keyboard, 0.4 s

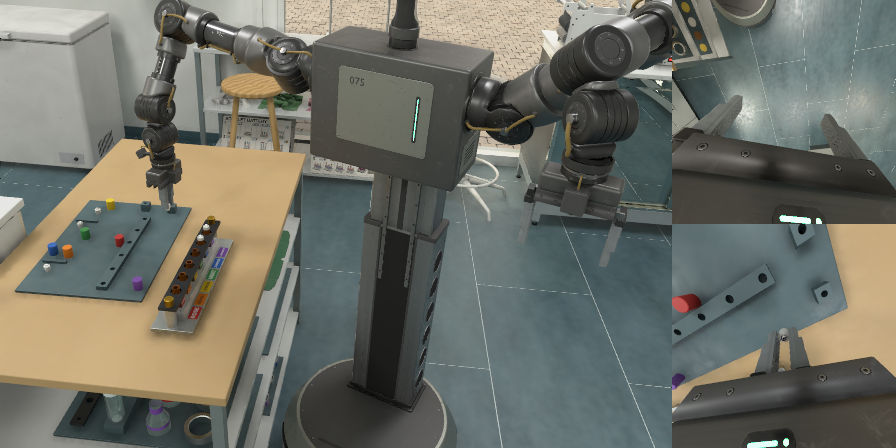R -444 907 1557, -1 100 0, 33 0 94, 14. L 369 509 790, 0 100 0, 89 0 -46, 110. Base. Camera 990, 2 52 85, 100 -4 0

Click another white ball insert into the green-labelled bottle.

R> d47 r19 s91 x7
